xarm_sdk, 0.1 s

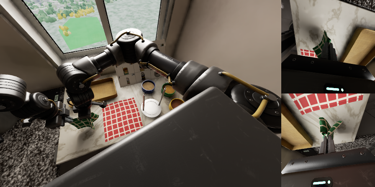R 416 136 137, 11 31 -94, -98 19 -5, 3. L 433 223 135, 5 -1 -100, 98 -19 5, 3. Base. Camera 109 -34 642, 47 -27 -84, -50 -87 0
right.set_servo_cartesian([415.5, 136.2, 137.2, -177.0, 19.1, -100.3])
right.set_gripper_position(21)
left.set_servo_cartesian([432.8, 223.4, 135.0, 176.9, 0.1, 78.8])
left.set_gripper_position(26)
base.move(0.0, 0.0, 0.0)

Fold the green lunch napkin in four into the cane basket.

right.set_servo_cartesian([466.9, 130.0, 160.0, -174.9, 18.8, -99.6])
right.set_gripper_position(19)
left.set_servo_cartesian([483.7, 218.6, 157.8, 174.7, -0.2, 78.8])
left.set_gripper_position(13)
base.move(-0.1, 0.0, 0.0)
